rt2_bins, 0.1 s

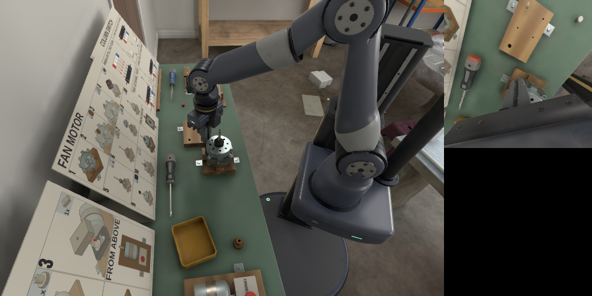R 87 -429 84, 0 1 -100, -96 28 0, 5. Base. Camera 592 -210 652, -63 -20 -75, -36 93 5

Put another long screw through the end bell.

0 128 128 128 128 128 128 208 128 128 128
